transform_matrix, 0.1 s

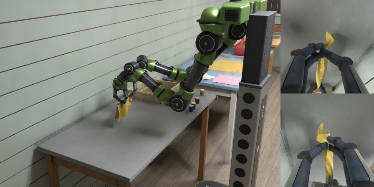R 637 126 169, 5 1 -100, -96 -26 -5, 0, tips 0 -7 146, 12 7 147, -12 5 147. L 604 288 172, 3 1 -100, 95 31 3, 0, tips 0 -10 138, 12 -16 145, -12 -9 143. Base. Camera -458 1764 897, 49 -80 -35, -85 -52 -1
right matrix: 0.265 -0.963 0.053 0.637 -0.964 -0.264 0.013 0.126 0.002 -0.055 -0.999 0.169; gripper: 0.000; thumb: 0.000 -0.007 0.146; index: 0.012 0.007 0.147; middle: -0.012 0.005 0.147
left matrix: -0.313 0.949 0.028 0.604 0.950 0.313 0.007 0.288 -0.002 0.028 -1.000 0.172; gripper: 0.000; thumb: 0.000 -0.010 0.138; index: 0.012 -0.016 0.145; middle: -0.012 -0.009 0.143
base: 0.000 0.000 0.000

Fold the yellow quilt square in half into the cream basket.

right matrix: 0.265 -0.963 0.053 0.638 -0.964 -0.264 0.012 0.127 0.002 -0.054 -0.999 0.172; thumb: 0.000 0.030 0.120; index: 0.012 -0.022 0.130; middle: -0.012 -0.023 0.129
left matrix: -0.313 0.949 0.027 0.604 0.950 0.313 0.007 0.288 -0.002 0.028 -1.000 0.173; thumb: 0.000 -0.027 0.124; index: 0.012 0.007 0.134; middle: -0.012 0.008 0.135
